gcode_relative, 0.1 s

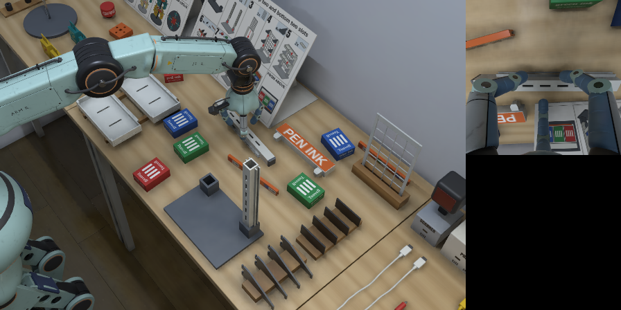R 649 -231 896, 0 0 -100, 59 81 0, 56, tips 0 -35 146, 31 18 146, -31 18 146. Base. Camera -11 -1009 2062, 39 48 -79, 77 -64 -1

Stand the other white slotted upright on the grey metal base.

G91 G1 X0.8 Y-0.6 Z-6.2
